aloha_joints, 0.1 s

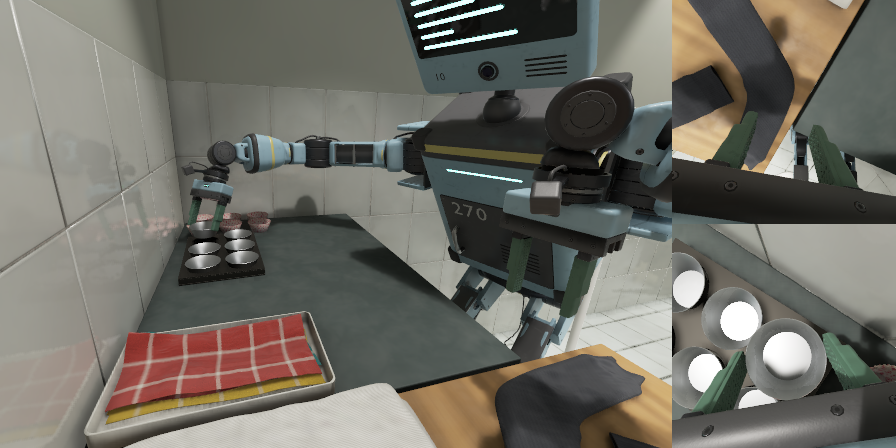R joints 115 65 -81 63 99 -69 -33, 628 -544 72, 38 20 -90, 47 -88 1, 79. L joints 127 55 -76 124 -78 103 -115, 421 237 163, 0 0 -100, -10 -100 0, 55. Torso joints 320. Base. Camera 836 367 357, -57 -77 -30, -81 59 3
[2.222, 0.959, -1.335, 2.159, -1.368, 1.794, -2.011, 0.50, 2.015, 1.141, -1.406, 1.105, 1.730, -1.207, -0.574, 0.72, 0.320, 0.000, 0.000, 0.000]

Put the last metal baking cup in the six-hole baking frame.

[2.222, 0.959, -1.335, 2.159, -1.368, 1.794, -2.011, 0.50, 2.000, 1.149, -1.403, 1.101, 1.735, -1.197, -0.587, 0.69, 0.320, 0.000, 0.000, 0.000]
